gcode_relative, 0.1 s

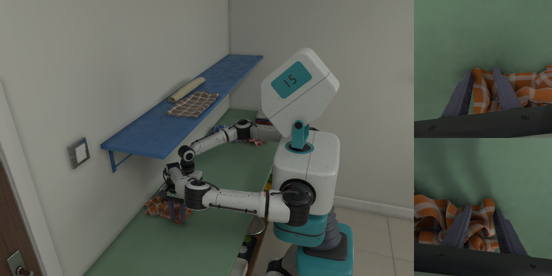R 565 -83 16, 0 0 -100, -100 1 0, 43. L 558 65 17, 0 0 -100, 100 -1 0, 37. Base. Camera -14 1103 999, 33 -83 -44, -93 -35 -4

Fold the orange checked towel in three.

T1 G91 G1 X0.1 Y0.0 Z-2.8
T2 G91 G1 X-0.1 Y0.0 Z-2.0
